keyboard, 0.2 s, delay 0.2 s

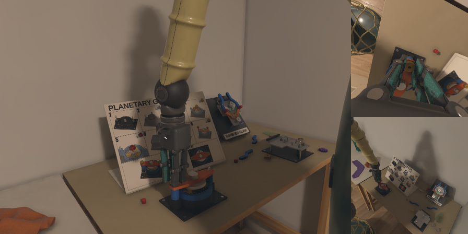R -13 327 609, 0 100 1, -67 -1 75, 22. Base. Camera 431, -1 26 97, 100 3 0

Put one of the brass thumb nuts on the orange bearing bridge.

> z15
